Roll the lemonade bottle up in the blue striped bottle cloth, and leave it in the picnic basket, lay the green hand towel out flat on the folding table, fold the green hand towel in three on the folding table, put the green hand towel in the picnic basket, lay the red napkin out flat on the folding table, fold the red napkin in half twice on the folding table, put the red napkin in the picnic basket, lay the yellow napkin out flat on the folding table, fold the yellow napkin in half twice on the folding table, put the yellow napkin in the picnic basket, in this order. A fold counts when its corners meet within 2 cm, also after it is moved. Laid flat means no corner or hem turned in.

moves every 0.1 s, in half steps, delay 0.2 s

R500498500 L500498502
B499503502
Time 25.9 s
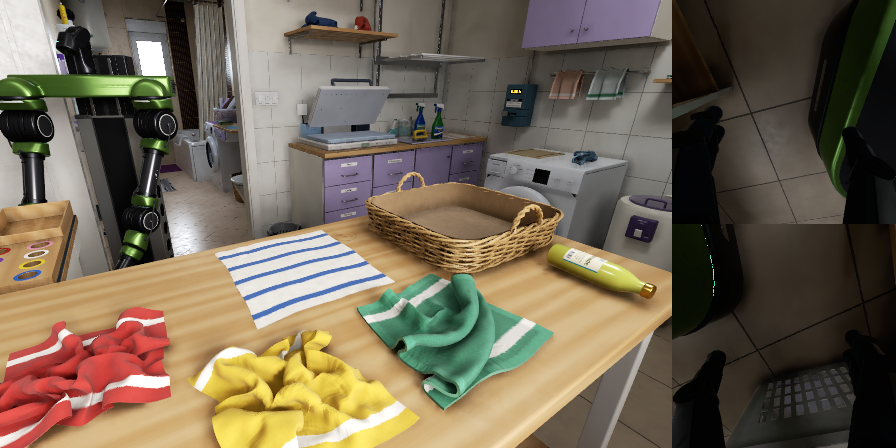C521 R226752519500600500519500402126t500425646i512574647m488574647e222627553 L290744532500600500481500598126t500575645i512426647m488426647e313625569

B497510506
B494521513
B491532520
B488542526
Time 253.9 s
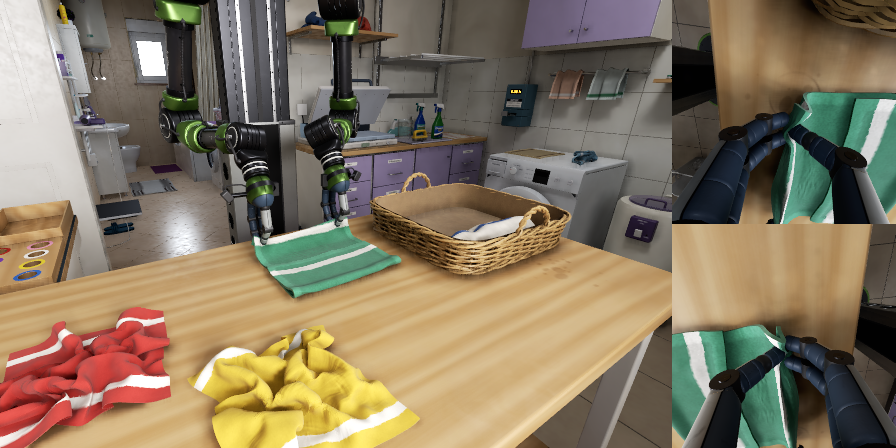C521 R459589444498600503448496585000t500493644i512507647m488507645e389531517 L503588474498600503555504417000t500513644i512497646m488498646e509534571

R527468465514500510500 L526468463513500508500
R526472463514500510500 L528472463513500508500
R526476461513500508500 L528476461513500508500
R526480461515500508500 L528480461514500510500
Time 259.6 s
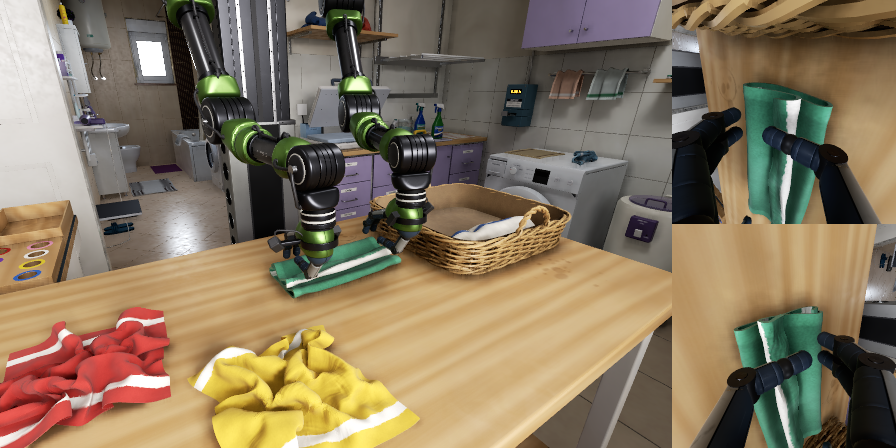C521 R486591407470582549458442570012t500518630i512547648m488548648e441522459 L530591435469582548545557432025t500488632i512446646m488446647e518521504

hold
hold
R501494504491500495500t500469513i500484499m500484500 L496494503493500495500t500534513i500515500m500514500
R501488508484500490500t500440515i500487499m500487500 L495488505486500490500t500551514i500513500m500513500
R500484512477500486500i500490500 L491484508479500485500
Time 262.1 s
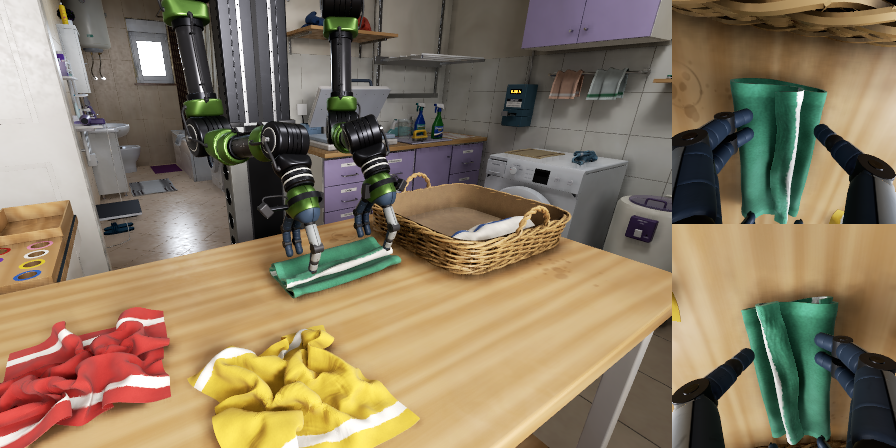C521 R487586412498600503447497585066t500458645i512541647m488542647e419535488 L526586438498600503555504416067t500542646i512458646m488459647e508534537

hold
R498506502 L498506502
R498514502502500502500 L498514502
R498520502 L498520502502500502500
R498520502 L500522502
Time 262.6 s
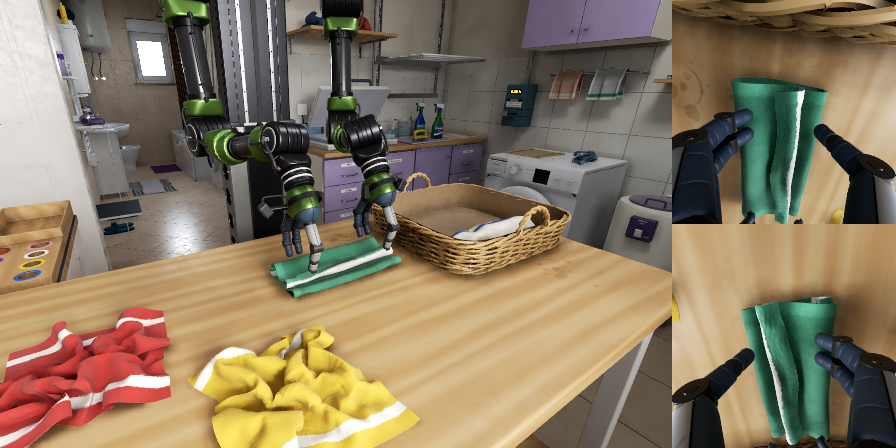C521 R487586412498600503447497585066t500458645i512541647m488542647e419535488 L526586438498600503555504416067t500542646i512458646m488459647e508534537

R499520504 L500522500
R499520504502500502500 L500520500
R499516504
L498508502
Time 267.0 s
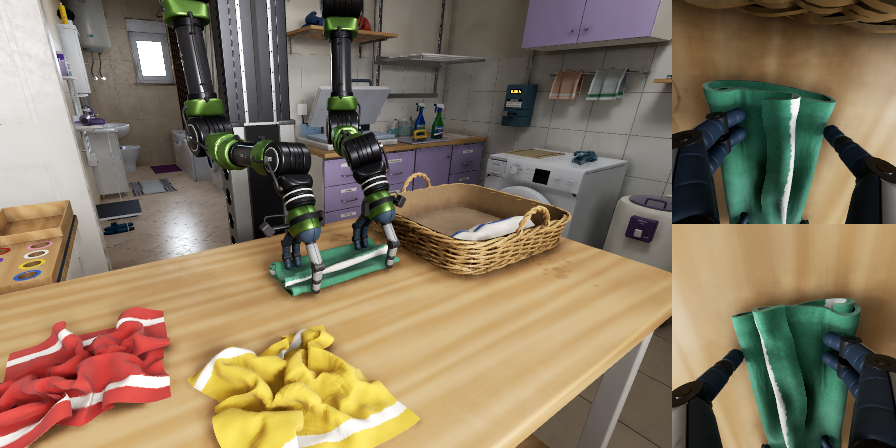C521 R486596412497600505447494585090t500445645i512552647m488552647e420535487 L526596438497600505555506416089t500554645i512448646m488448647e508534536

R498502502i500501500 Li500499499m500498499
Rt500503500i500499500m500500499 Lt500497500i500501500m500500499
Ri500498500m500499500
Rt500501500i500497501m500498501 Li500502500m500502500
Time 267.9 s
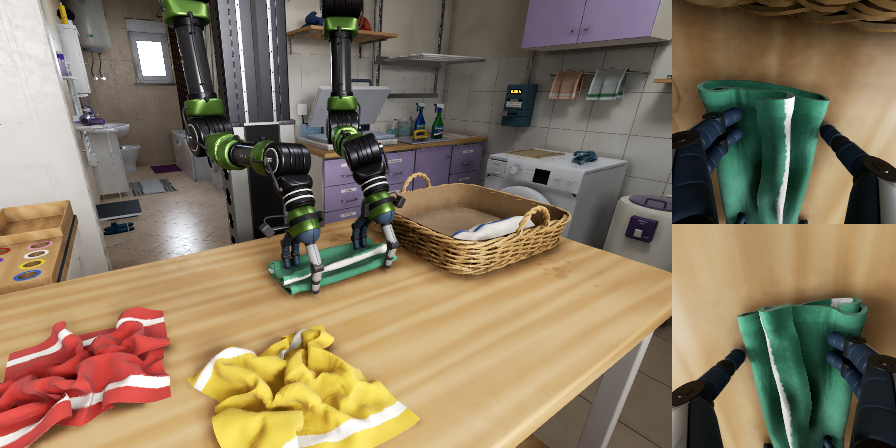C521 R486596412497600505448494585089t500448646i512555647m488554646e420535487 L526596438497600505555506416082t500547646i512448647m488448646e508534536

Ri500495500m500496500 Li500509499m500509499
R500502500m500496500 Lm500507500
Rt500504500i500497500
Rt500508500i500495500m500495500
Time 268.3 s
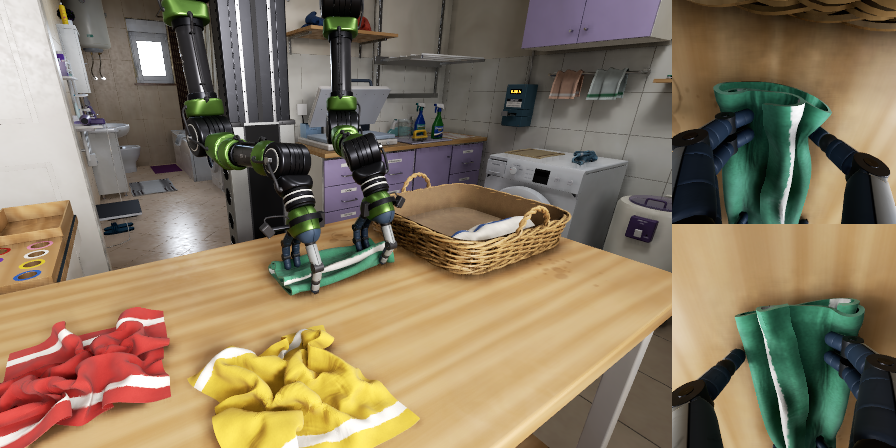C521 R486596412497600505447494585087t500448646i512552647m488552647e420535487 L526596438497600505555506416056t500533645i512461646m488461646e508534536

Rt500508500
Rm500495500
Rt500503500i500495500m500495500 Lt500501500m500502500
R500502500 Lt500501501i500502501
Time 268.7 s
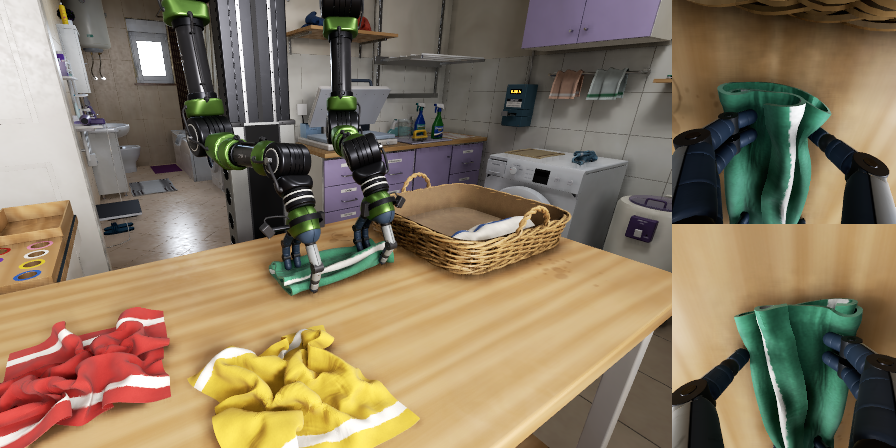C521 R486596412497600505448494585078t500454646i512550646m488550646e420535487 L526596438497600505555506416053t500533645i512463646m488463646e508534536

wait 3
R500500500t500502500i500496501m500496501 L502498500
R500496500t500505500i500493501m500493501 L502496500t500501500i500501500m500501500
R502494498i500493500 L502494500t500502500
R502492498m500494500 L502494500t500503500
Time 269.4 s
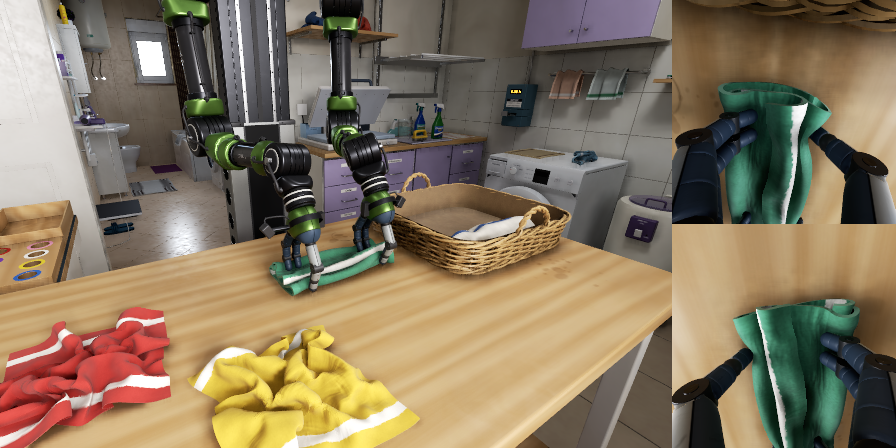C521 R486596412497600505447494585072t500457646i512547646m488547646e420535487 L526596438497600505555506416054t500534646i512463647m488463646e508534536

R503494495i500496500m500495500 L502494498
R505494493t500502500i500496500 L503494495
R508496488 L505494491
R510496484 L506496489
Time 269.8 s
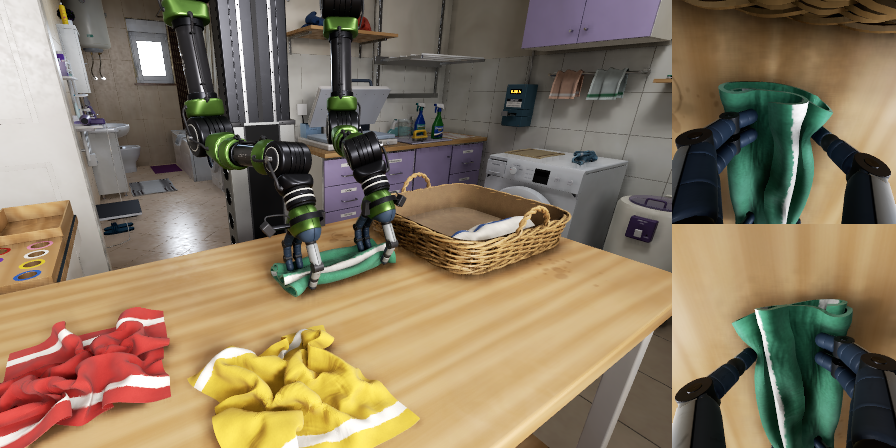C521 R487595412497600505447494585063t500461646i512542646m488541647e420535487 L526595438497600505555506416057t500537646i512463647m488463646e508534536

R511498482m500498500 L508498487m500502501
R513498480m500498500 L510500486m500501500
R515498479 L512500484
R515498479 L513498484
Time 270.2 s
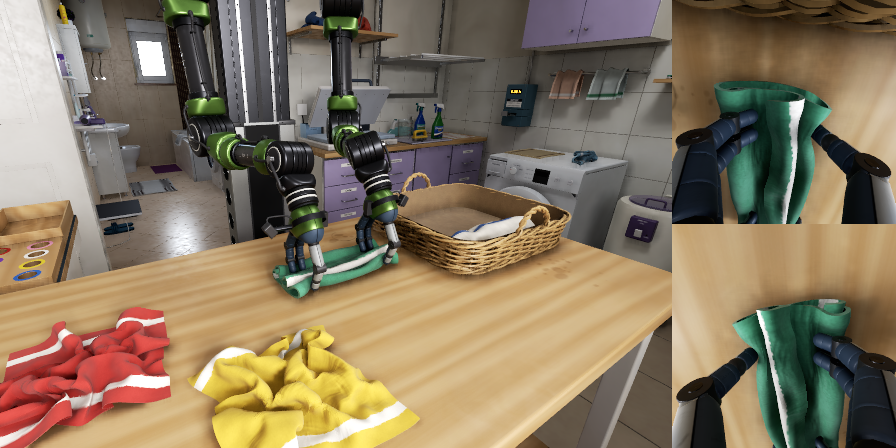C521 R488595409497600505447494585060t500462646i512540646m488540647e422534485 L527595436497600505555506416056t500537646i512464647m488464647e508534534

R514500477 L513498482
R514500477 L513498480
R516498477 L513500480
R514498477 L514498477
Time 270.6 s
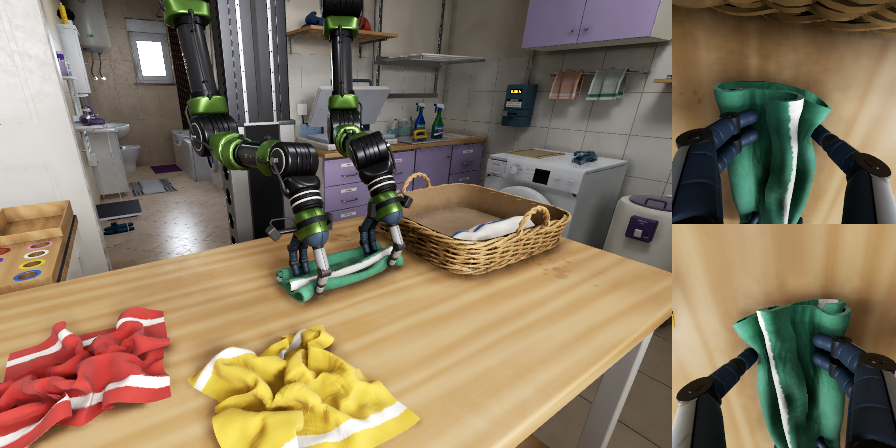C521 R491595405497600505447494585060t500462646i512540646m488540647e424534482 L529595433497600505555506416056t500537646i512464647m488464646e509533531

R514498477 L515500479
R514498477 L515498479
R516500477 L513498480
R516498475 L513498480
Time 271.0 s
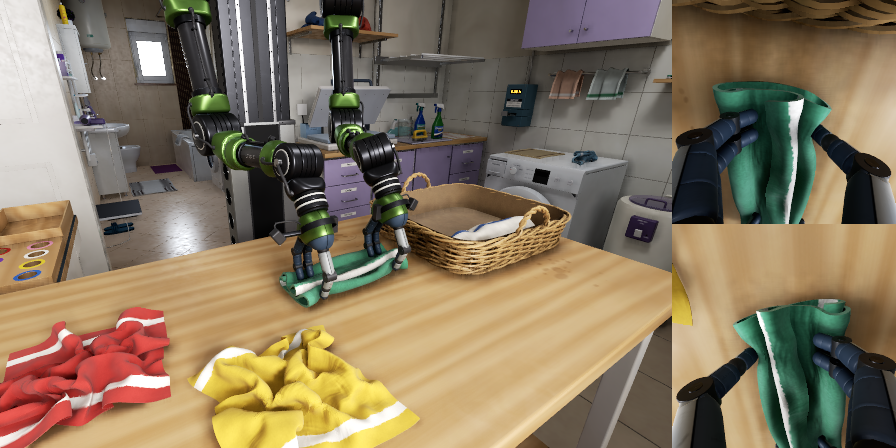C521 R493595402497600505447494585060t500462646i512540646m488540647e427532478 L532595429497600505555506416056t500537646i512464647m488464646e510532527

R516498477 L513500480
R514498477 L513498480
R510498484 L510498486
hold
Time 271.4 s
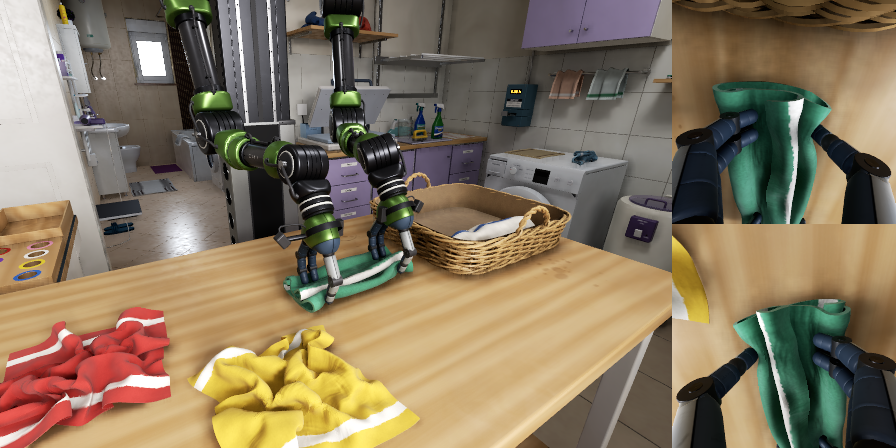C521 R496595398497600505447494585060t500462646i512540646m488540647e430531475 L534595426497600505555506416056t500537646i512464647m488464646e511531523

R502498498
hold
hold
hold
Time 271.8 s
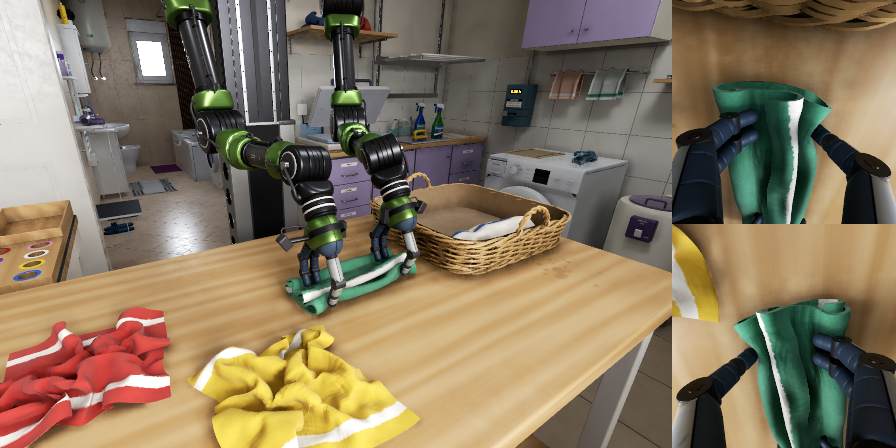C521 R497595396497600505447494585060t500462646i512540646m488540647e432530473 L535595424497600505555506416056t500537646i512464647m488464646e512530521

hold
R500494500 L500494500t500504500i500496500m500496500
R502488498t500497500i500501500m500501500 L502488498t500510500i500491500m500490500
R502482498t500492500i500505500m500505500 L502482498t500509500
R502480500t500489500i500508500m500508500 L502480498
R500480502498498498500m500508500 L500480500
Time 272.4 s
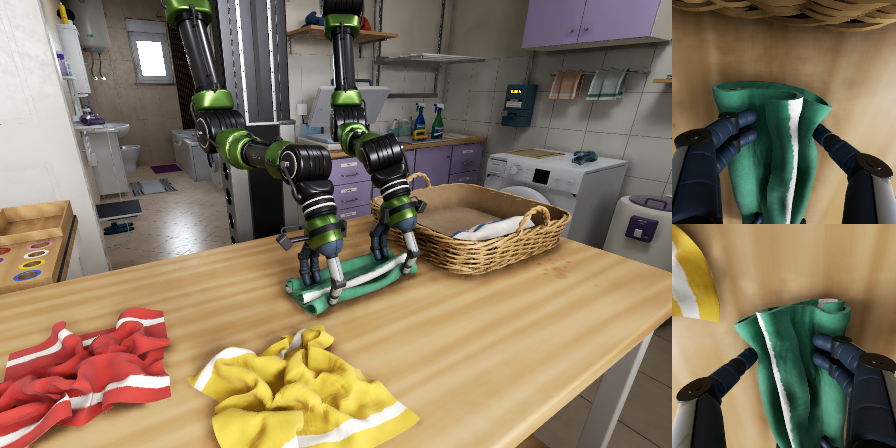C521 R497594396497600505447494585060t500462646i512540646m488539647e432530473 L535594424497600505555506416063t500541646i512461647m488461646e512530521

R498480502i500505500 L498482502500498500500
R497482507 L497482505
R497480507498496500500 L495482507498496498500
R496482511498496500500 L495482509498494498500
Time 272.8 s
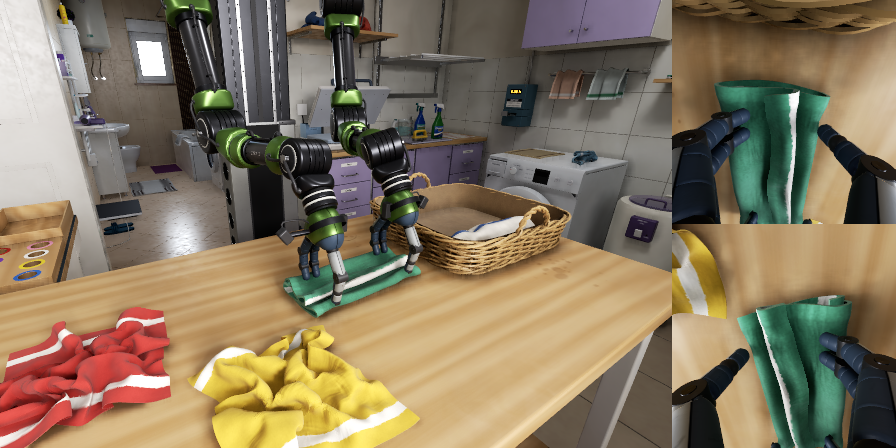C521 R497591395497600504447495585078t500452646i512547646m488547647e432530473 L535591424497600505555506416074t500546646i512455647m488455646e512530521

R496482515498496498500 L494482513498494498500
R495482517498496498500 L492482513498494498500
R493484519498496498500 L490484516
R494488515 L492488513
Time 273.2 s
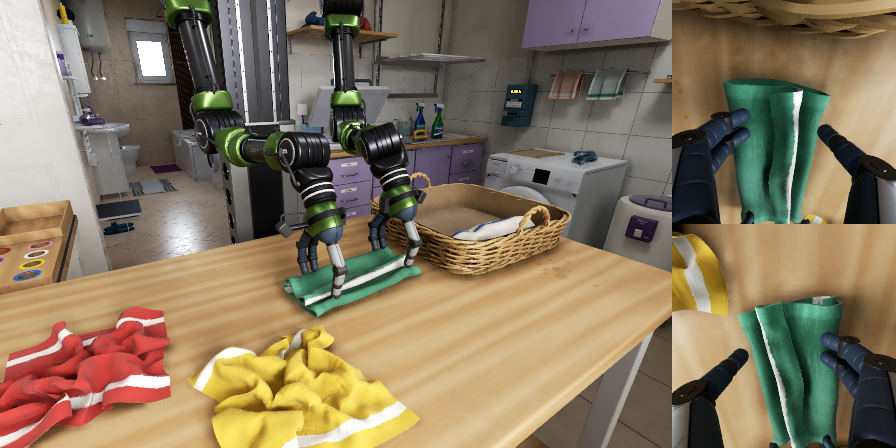C521 R497588396498600503445496584079t500451646i512548647m488548647e431531474 L535588424498600504557504418075t500546646i512455647m488455646e511531522

L495492509500498500500
R499496504
hold
R498498502
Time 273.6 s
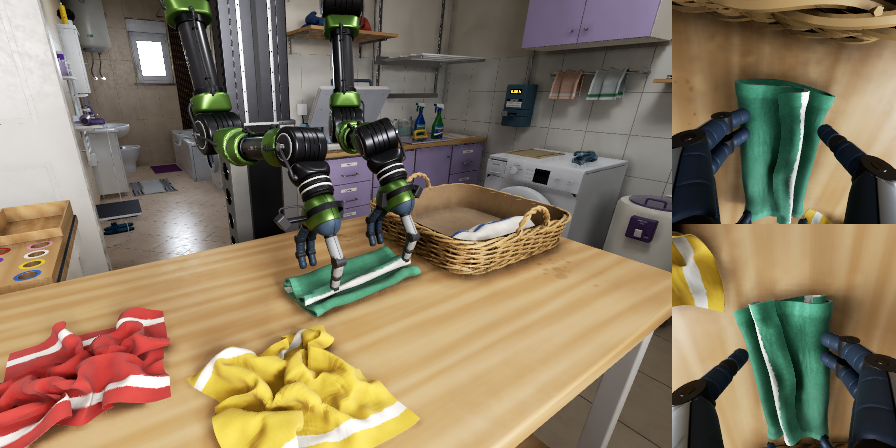C521 R496587399498600502444497583079t500451646i512548647m488548647e429532476 L534587426498600503558504419075t500546646i512455647m488455646e510531525

hold
hold
hold
hold
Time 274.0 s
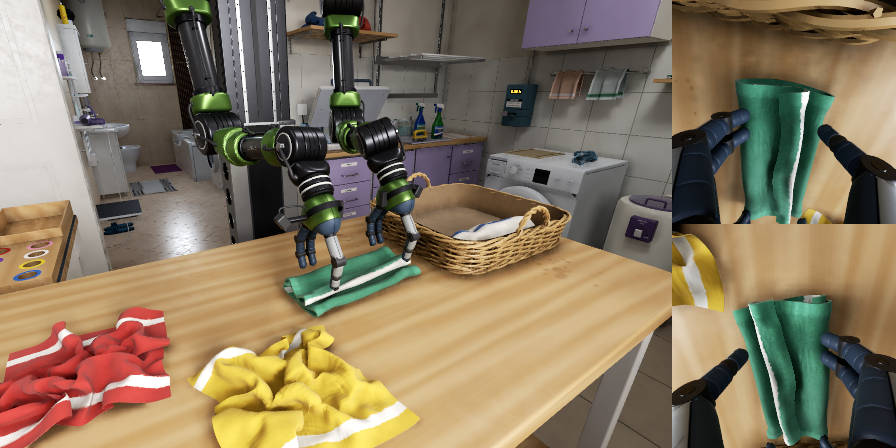C521 R496586399498600502444497583079t500451646i512548647m488548647e429532477 L534586426498600503559504419075t500546646i512455647m488455646e510531524

hold
R502500500498500498500t500508500i500491500m500492500 L500502500496500499500t500492500i500508500m500509500
R502502500495500495500t500512500i500488500m500489500 L500504500493500497500t500488500i500512500m500512500
R504504497493500495500t500512500i500488500m500489500 L500504502491500493500t500488500i500512500m500512500
R502506500491500493500t500512500i500488500m500488500 L500504502491500493500t500488500i500512500m500512500
Rt500512500i500488500m500488500 Lt500488500i500512500m500512500
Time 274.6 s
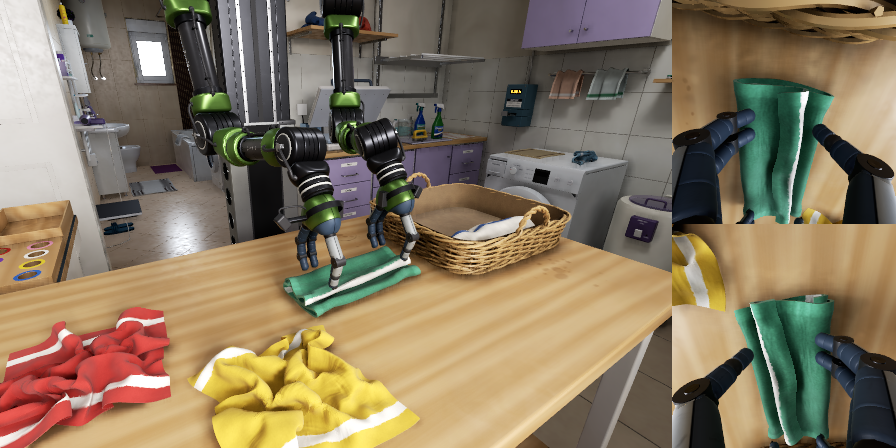C521 R496587399499600501444499583063t500459646i512540647m488541647e429532477 L534587426499600501559502419058t500538646i512463647m488463646e510531525

Rt500512500i500488500m500488500 Lt500488500i500512500m500512500
Rt500513500i500488500m500487500 Lt500488500i500513500m500512500
Rt500512500i500488500m500487500 Lt500497500i500501500m500501500
Rt500504499i500497499m500496499 Lt500491497i500507498m500506498
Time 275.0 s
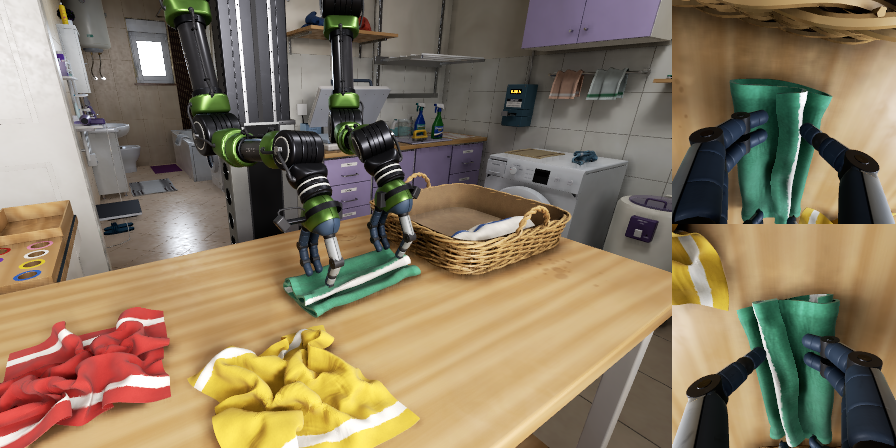C521 R497587398502600497444503583036t500473646i512526647m488527647e428532478 L534587426501600498559498419031t500524646i512476647m488476647e510532527

Rt500513495i500489497m500489496 Lt500496500i500504500m500503500
Rt500502500i500498500m500498500 Lt500496500i500505500m500504500
Rt500511496i500491498m500491498 Li500503501m500503501
Rt500517492i500486495m500486495 Lt500496499i500504499m500503500
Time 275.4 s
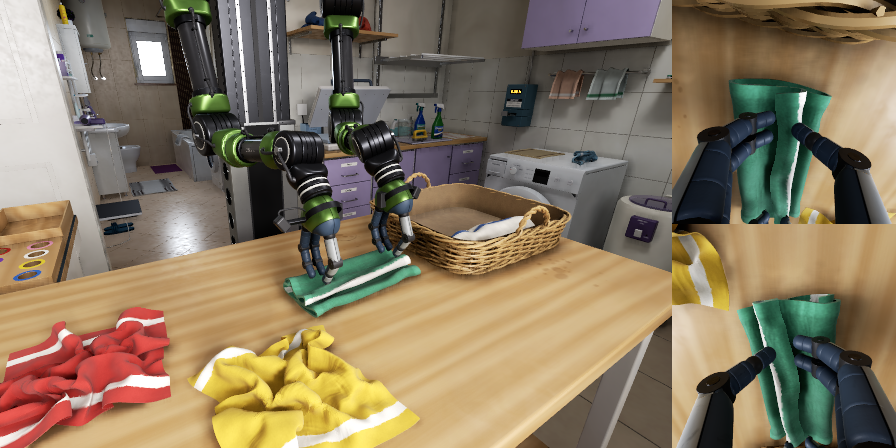C521 R497588398502600497444503583014t500485644i512516645m488516645e427532478 L534587426501600498559498419017t500517645i512483646m488482646e510532527

Rt500501500i500499500m500499500 L498500502t500499500i500501500
R499500504t500491504i500504502m500504502 L495500505t500493498i500506498m500505498
R495500507i500508504 L493502509t500502501i500499500m500501500
R493502509t500493503m500504502 L490502514t500502501
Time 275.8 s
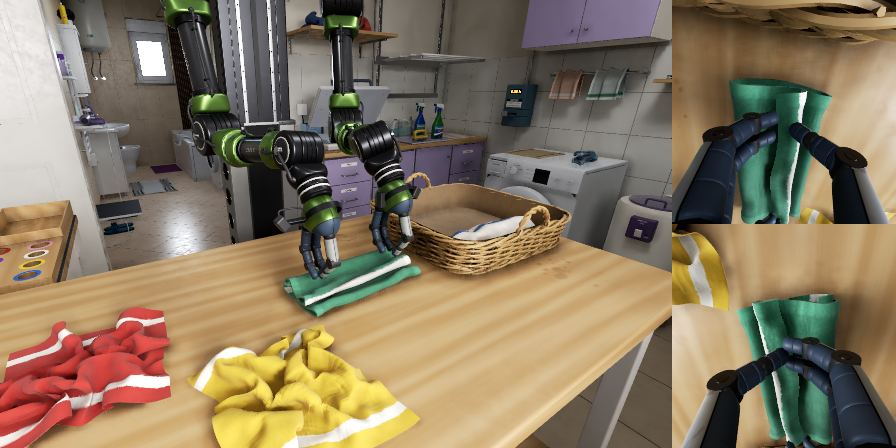C521 R497588398502600497444503583000t500494641i512509644m488509644e427532478 L534587426501600498559498419012t500515645i512486646m488484646e510532527

R492502512 L490502514
R494504511 L490504514
R493506509 L492506512
R495506507 L494508511
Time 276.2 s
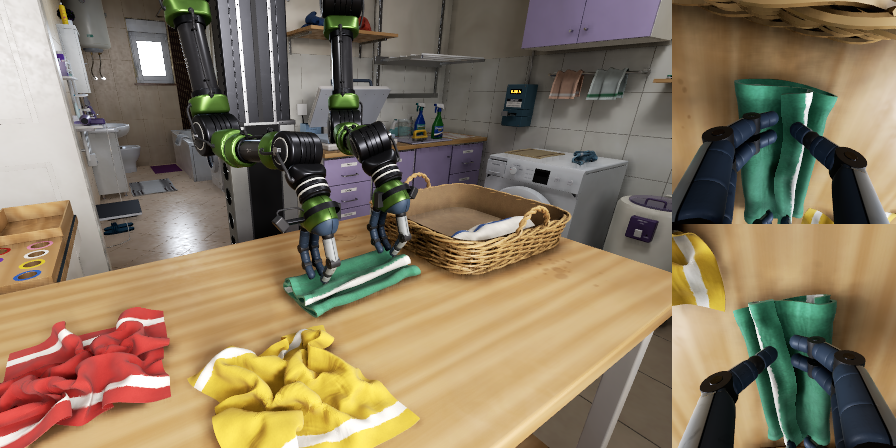C521 R496588399502600497444503583013t500484645i512515647m488515646e427533479 L533588428501600498559497419013t500515645i512485646m488485646e509533529

R495506507 L493508509
R497508507 L495508507
R497508507 L495508507
R499510506 L497510505
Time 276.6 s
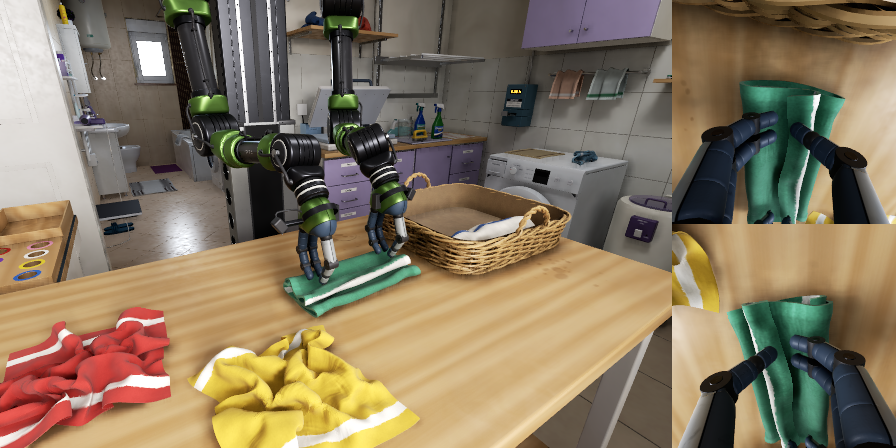C521 R495589400502600498444503583013t500484645i512515647m488515647e426533480 L532589429501600498559498419013t500516646i512485646m488485646e509533530

R499512504 L497512505
hold
hold
R498500502
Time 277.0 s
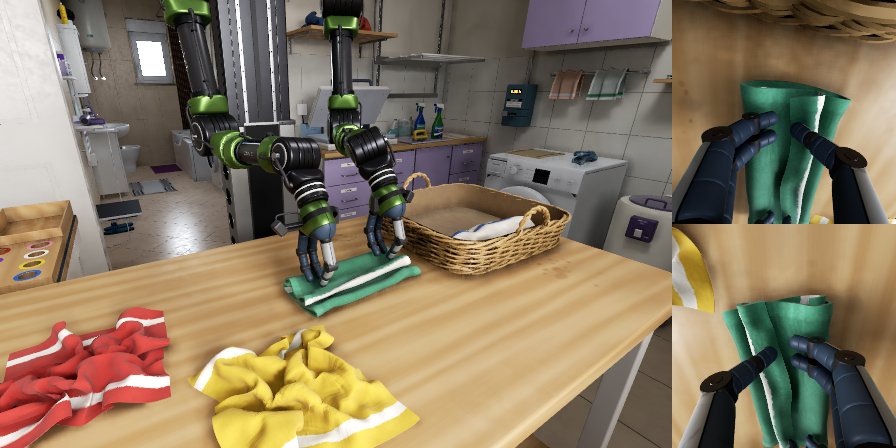C521 R495591401502600497444503583013t500484645i512515647m488515647e426533481 L531591430501600498559498419013t500516646i512485646m488485646e509533531

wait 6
L500500502
R498502502 L500502502
R498504502 L500506502
R498508502 L498508502
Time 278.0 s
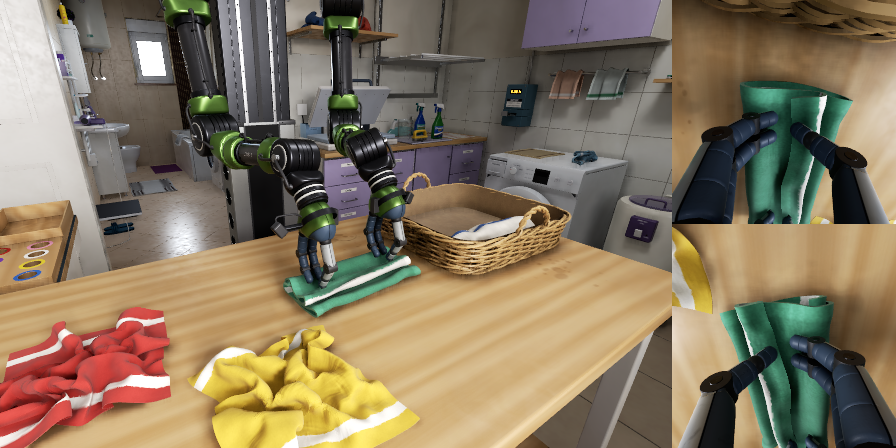C521 R495591401502600497444503583013t500484645i512515647m488515647e425533481 L531592430501600498559498419013t500516646i512485646m488485646e509533531

R500508502 L498508502
R500508502 L498508502
R500508502 L500508502
R500508502 L500508502
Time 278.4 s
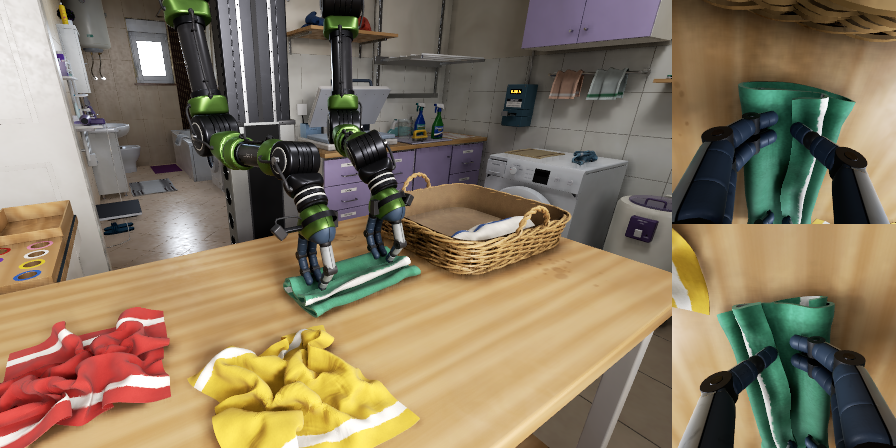C521 R495593401502600498444503583013t500484645i512515647m488515647e425533481 L531593430501600498559498419013t500516646i512485646m488485646e509533531

R498508502 L500508502
R498508502 L500508502
R498508502 L500510502
R500510502 L498510502t500501500
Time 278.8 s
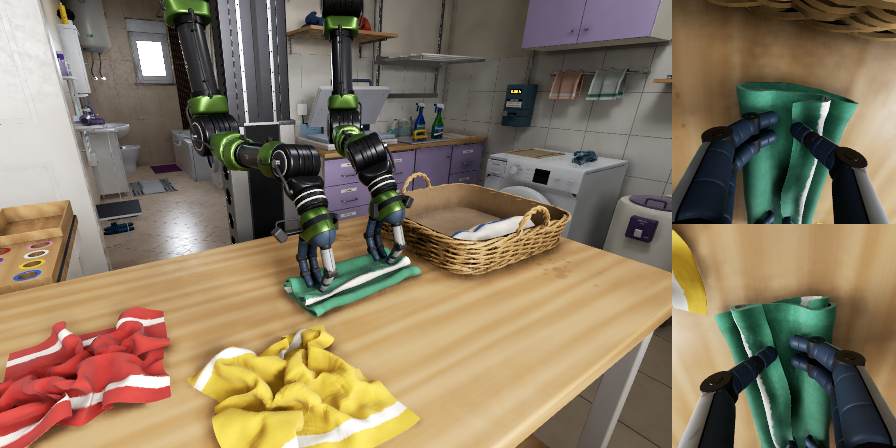C521 R495594401502600497444503583013t500484645i512515647m488515647e425533481 L531594430501600498559498419014t500516646i512485646m488485646e509533531

R500498502 L500498502
hold
Li500500501
Lm500500501
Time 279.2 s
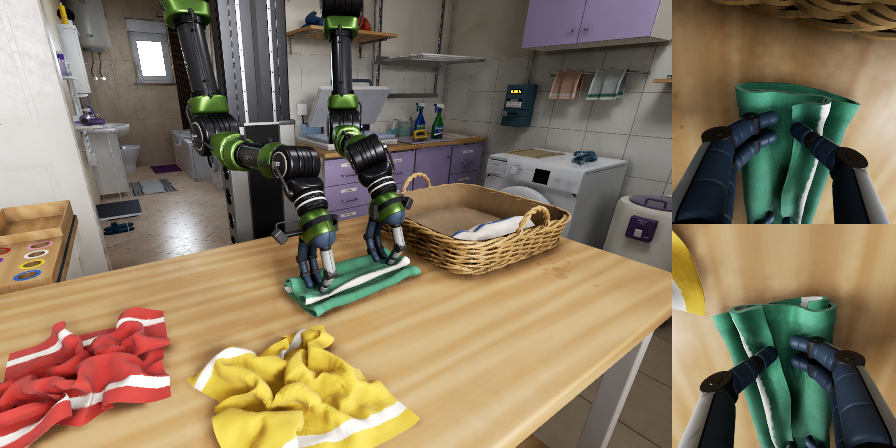C521 R495594401502600497444503583013t500484645i512515647m488515647e426533481 L531595430501600498559497419014t500516645i512485646m488485646e509533531

Rm500501500
Rt500499501 L498500502
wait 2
R500502502
Lm500499500
Rt500499500
L500502502
hold
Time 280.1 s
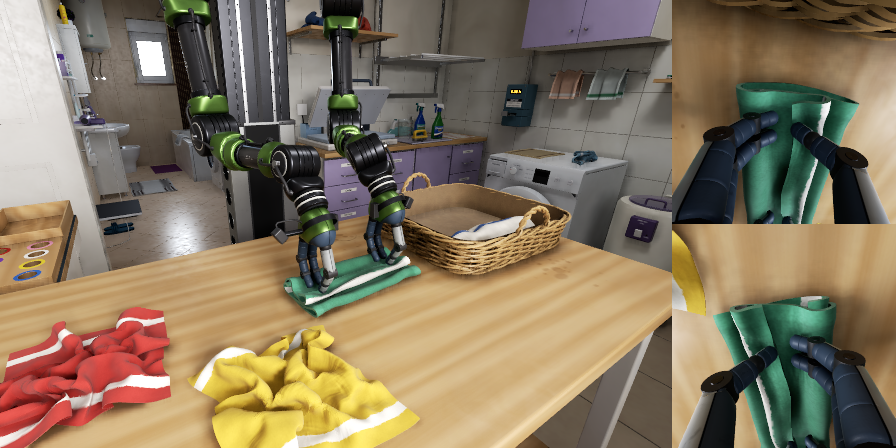C521 R495594401502600497444503583014t500484646i512515647m488515646e426533481 L531594430501600498559498419014t500516645i512485647m488485647e509533531

Lm500499500
Li500500499
Rm500501501 Lt500501501
Lm500499500
Lt500508500
Ri500500499 Lt500520501
Lt500532504m500499500
Lt500531502
Lt500525501
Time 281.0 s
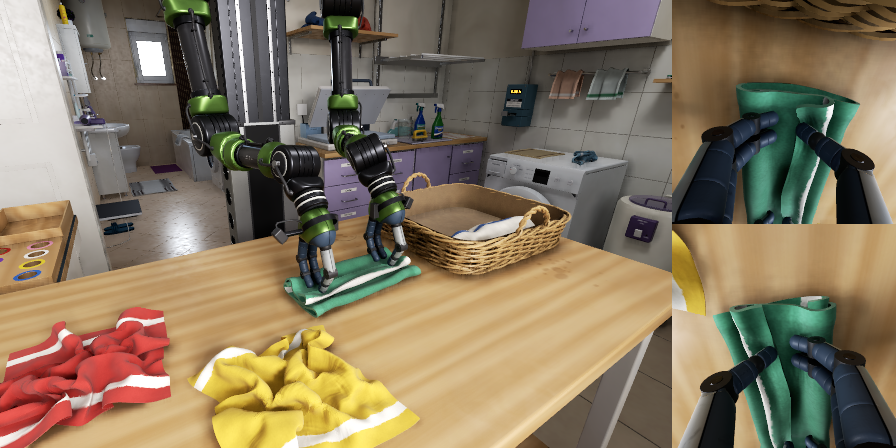C521 R495594401502600497444503583014t500484646i512515646m488515647e426533481 L531595430501600498559498419023t500526646i512486646m488485646e509533531

Ri500501501 Lt500521499
Rm500501500 Lt500517499
Lt500514499
Lt500513499
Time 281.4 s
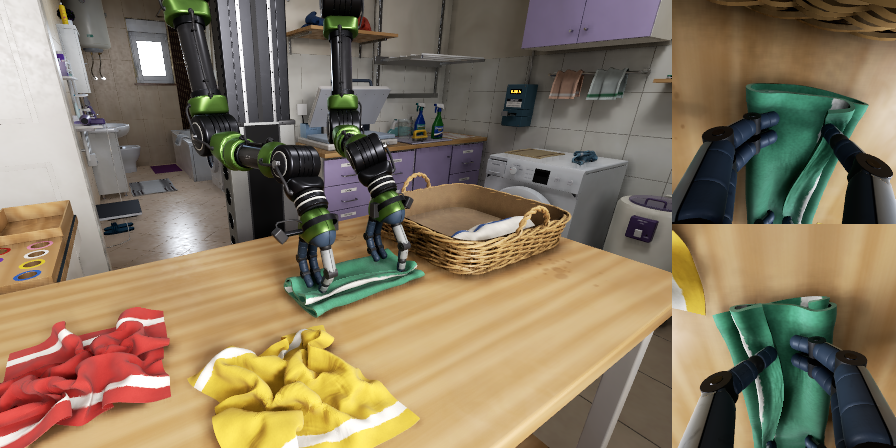C521 R495594401502600497444503583014t500484646i512515646m488515647e426533481 L531594430501600498559497419051t500554648i512486646m488486646e509533531

Lt500512498
Lt500512497
R498500502 Lt500508498
Ri500500501
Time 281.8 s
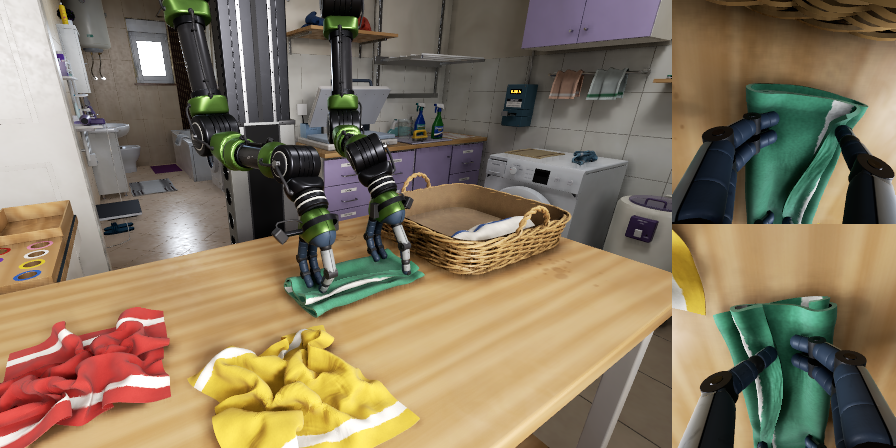C521 R495594401502600497444503583014t500484645i512515647m488515647e426533481 L531595430501600498559497419066t500569647i512486646m488486646e509533531

hold
hold
Rt500484500
Rt500476502
Rt500468503
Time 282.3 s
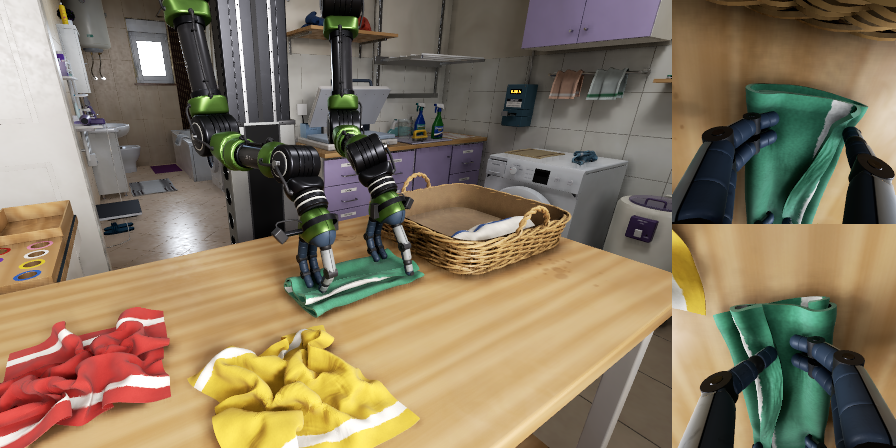C521 R495594401502600497444503583014t500484646i512515647m488515647e425533481 L531595430501600498559498419073t500575645i512486646m488485646e509533531

Rt500473502
Rt500478501
Rt500482500i500501500
Rt500485499
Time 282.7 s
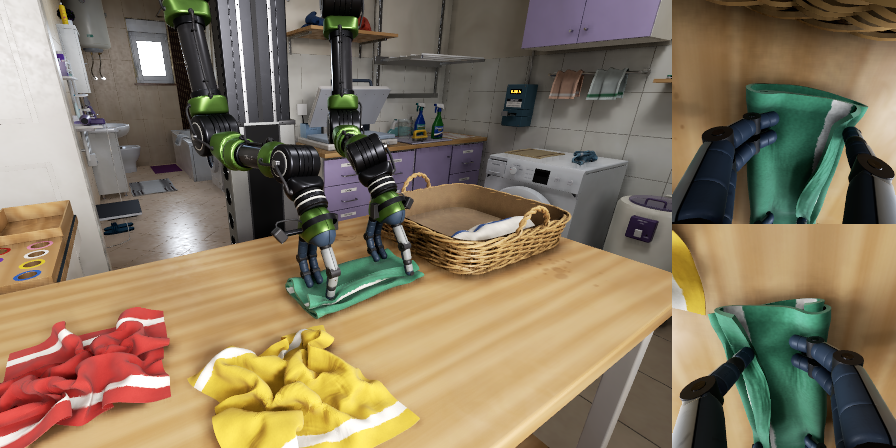C521 R495594401502600497444503583043t500454648i512514647m488515647e425533481 L531595430501600498559498419073t500575645i512486646m488485646e509533531

Rt500485499
Rt500486498
Rt500487498
Rt500491498
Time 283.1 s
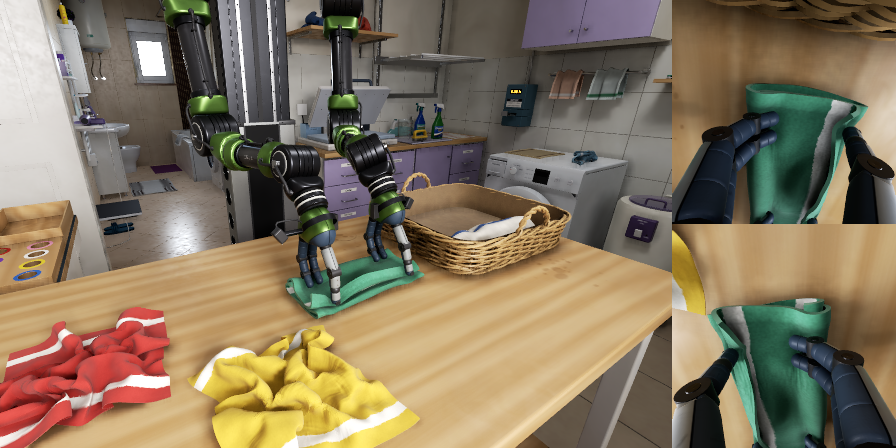C521 R495594401502600497444503583061t500436648i512514647m488515647e425533481 L531595430501600498559498419073t500575645i512486646m488485646e509533531

hold
hold
hold
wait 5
R500494500505500503500 L500494500505500503500
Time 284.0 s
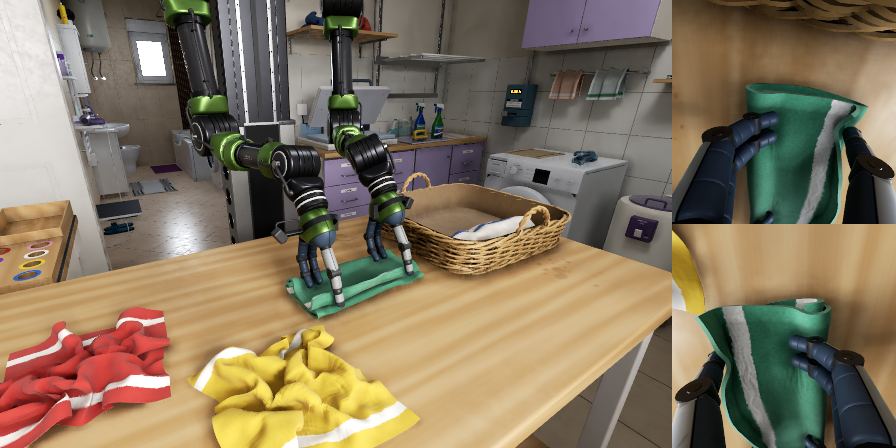C521 R495594401502600498444503583072t500425646i512514647m488515647e425533481 L531595430501600498559498419073t500575645i512486646m488485646e509533531

R502490498509500507500 L500490500509500507500
R503486495514500510500 L502486498513500508500
R505484495516500512500 L503486495514500510500
R505486495516500512500 L505486495516500510500
R505484493516500512500 L505484493516500512500
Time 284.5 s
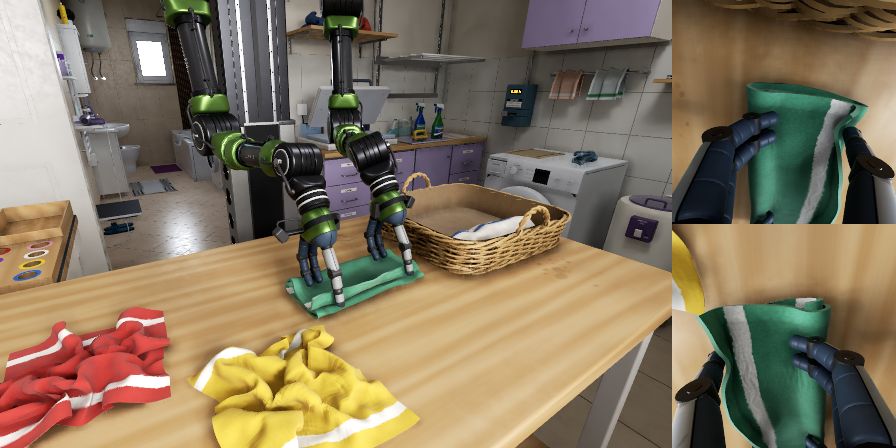C521 R495593401499600501444498583072t500425646i512515647m488515647e427532479 L531594430499600502559502419073t500575645i512486646m488485646e509532528

R507486491516500510500 L507484491516500512500
R510484486514500510500 L510486486514500510500
R513486480514500510500 L513486482514500510500
R513488480512500510500 L515488481512500508500
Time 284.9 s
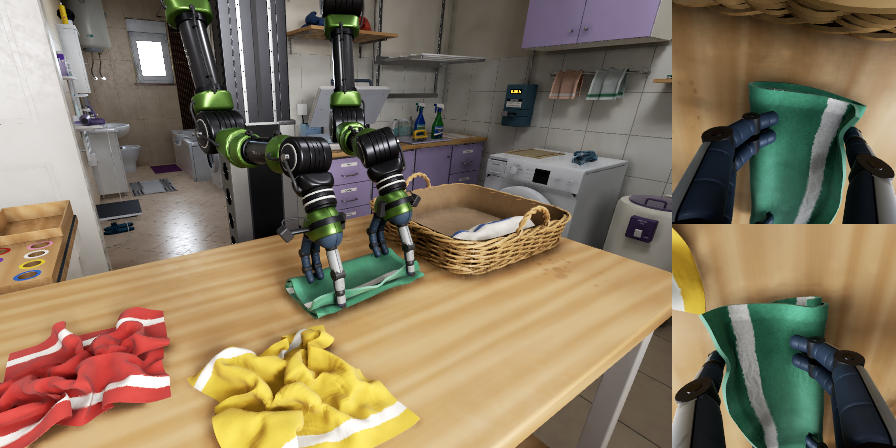C521 R496591400493599510444487582072t500425646i512515647m488516647e432530473 L532592428493599510559513420073t500575645i512486646m488484646e511531522

R510492486 L510492486
L505496495505500503500
R500496502502500500500
hold
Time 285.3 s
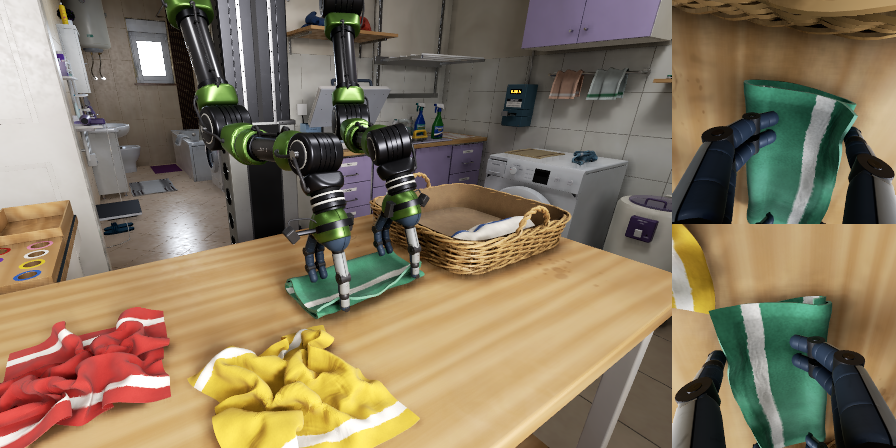C521 R498590397488598517445479581072t500425646i512515647m488516647e437527467 L534590426488598517558521421073t500575645i512486646m488484646e513528515

L498498502
hold
hold
L504498497
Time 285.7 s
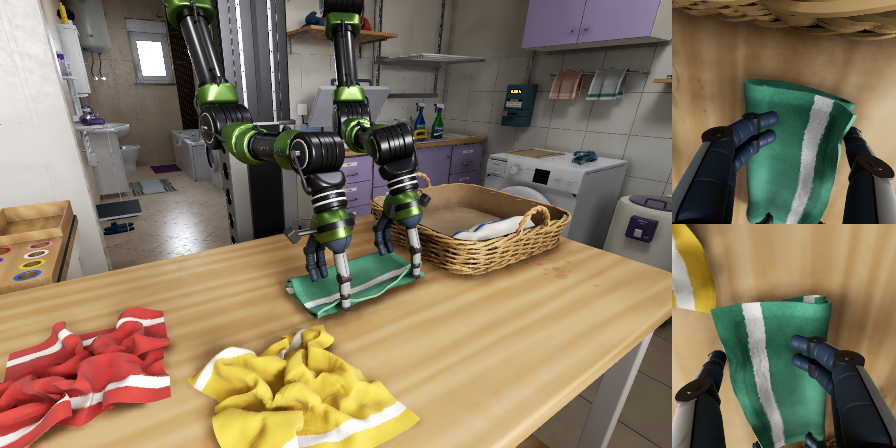C521 R498589397488598518445478581072t500425646i512515647m488516647e438526466 L534590426487598518558522421073t500575645i512486646m488484646e514527515

L505498493
L509498490
L508498488500500502500
L510498488
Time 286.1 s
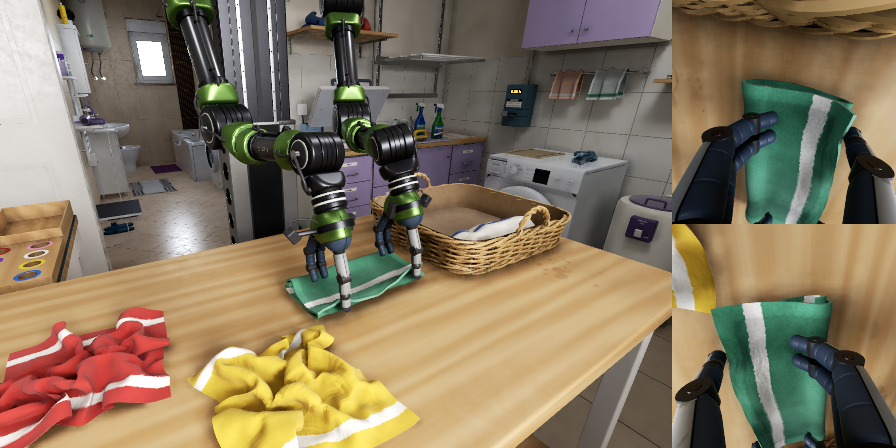C521 R498590397488598518445478581072t500425646i512515647m488516647e438526466 L535590425487598518558522421073t500575645i512486646m488484646e514527514

L508498488
L507498493
hold
hold
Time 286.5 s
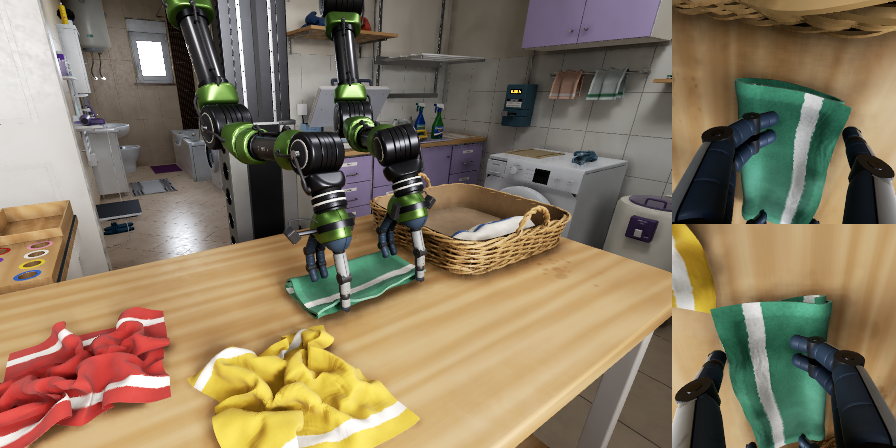C521 R498590397488598518445478581072t500425646i512515647m488516647e438526466 L536590423487597518557523421073t500575645i512486646m488484646e515526511

hold
R498500502 L497500505
R498502502 L495502507
R499502504 L495504509
R497502505 L493502509
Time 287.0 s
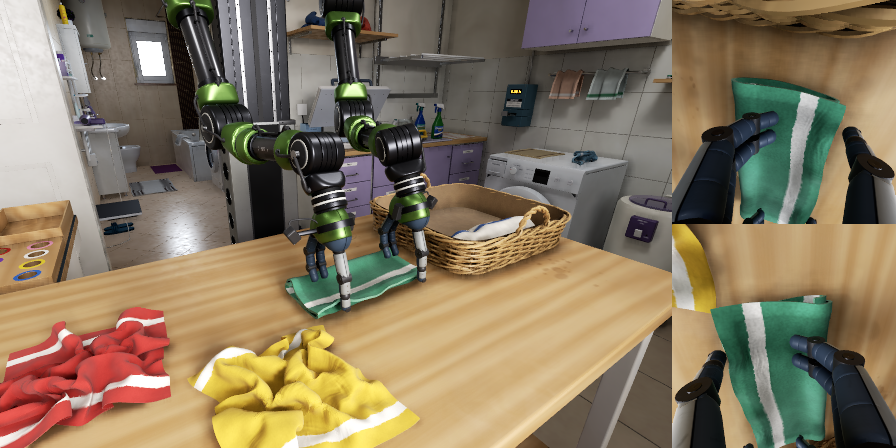C521 R498590397488598518445478581072t500425646i512515647m488516647e438526466 L537590422487597518557523421073t500575645i512486646m488484646e515525511

R495500507 L493500509
R495500509 L494498511
R493498509 L494498511
R494498511 L492498512
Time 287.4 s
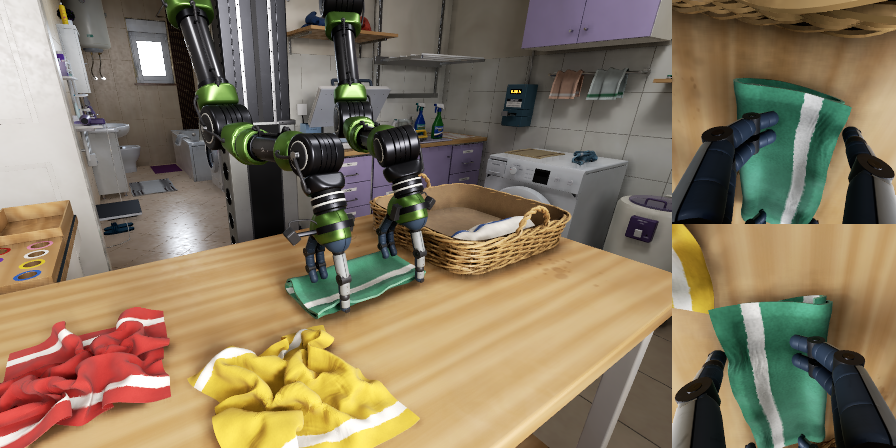C521 R498590397488598518445478581072t500425646i512515647m488516647e437527466 L536590423487597518557523421073t500575645i512486646m488484646e515526512

R492498512 L492498512
R492498513 L492500512
R492498512
hold
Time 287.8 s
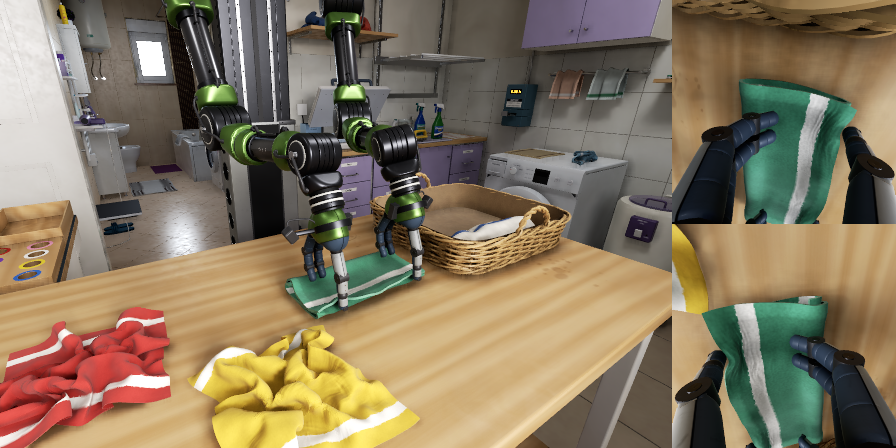C521 R497590398488598518445478581072t500425646i512515647m488516647e436527468 L535590425487597518557522421073t500575645i512486646m488484646e514527513

hold
L498498502
hold
hold
